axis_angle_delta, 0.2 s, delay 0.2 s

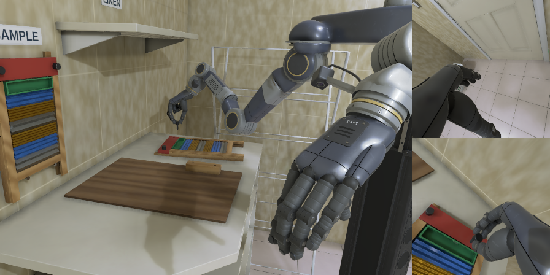R 244 -727 120, 0 1 -100, 79 -62 -1, 9, tips 15 35 124, 24 59 126, 6 59 125, -10 43 56, -22 42 51. L 522 217 221, 0 0 -100, -100 0 0, 96, tips 15 12 123, 21 -106 124, 4 -106 125, -13 -107 122, -28 -104 102. Base. Camera 817 430 426, -51 -81 -28, -85 52 4

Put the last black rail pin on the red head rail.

right position: -1.9 -7.1 -2.5; rotation: -0.83 0.02 -0.56 0.7; gripper: 0.0; thumb: 0.2 1.6 -0.5; index: -0.2 -1.0 -0.4; middle: 0.0 -0.8 -0.3; ring: 0.0 0.0 0.0; little: 0.1 -0.1 0.1
left position: 0.0 0.0 0.0
base: 0.0 0.0 0.0
